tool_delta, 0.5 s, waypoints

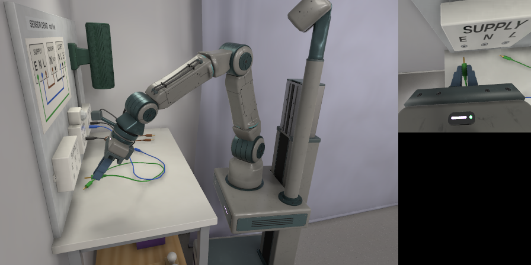R -271 365 630, -55 82 -17, -29 1 96, 11. Base. Camera 507, 1 35 94, 100 -3 0

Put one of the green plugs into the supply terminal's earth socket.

R516504504499500501489 B500500500
